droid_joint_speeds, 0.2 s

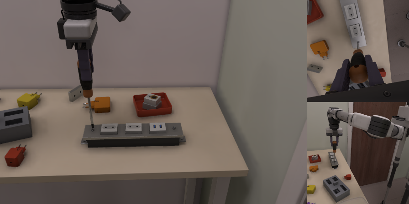R joints -59 103 84 109 76 92 18, 707 22 200, 1 0 -100, -94 -35 -1, 28. Torso joints 547. Base. Camera 208 -280 474, 81 24 -53, 30 -95 2

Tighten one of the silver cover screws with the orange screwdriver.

[-0.01, 0.19, 0.14, -0.01, -0.12, -0.18, -2.14, 0.83, 0.000, 0.000, 0.000, 0.00]
